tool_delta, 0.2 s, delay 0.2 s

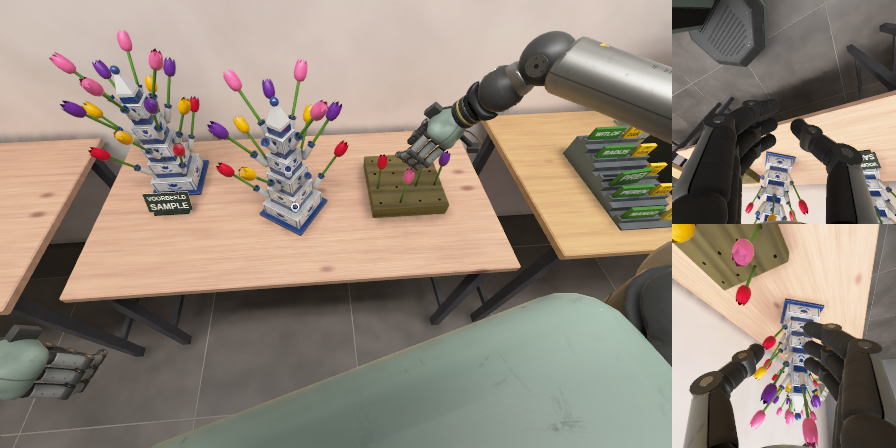R 184 491 561, -49 83 27, -31 13 -94, 44, tips 0 -31 145, 23 29 147, 0 30 147, -23 30 147. L -440 558 90, 20 96 18, -89 10 45, 14, tips 0 16 145, 23 -15 146, 0 -15 147, -23 -15 147. Base. Head -19 55. Camera 833, 0 82 57, 100 0 0

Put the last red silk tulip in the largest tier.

R500437577503512523500t500499500i500500500m500500500r500500500 L500500500500500500501t500500500i500500500m500499500r500500500 B500500500
